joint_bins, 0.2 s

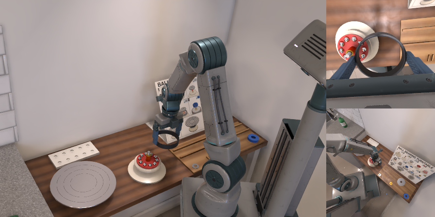R joints 38 18 -27 130 13 35 -21, 235 -329 150, 0 -1 -100, -80 -59 1, 107. Torso joints 536. Base. Camera 326 865 1060, -4 -84 -54, -99 -2 10

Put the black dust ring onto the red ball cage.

106 126 131 131 125 126 155 234 128 128 128 128
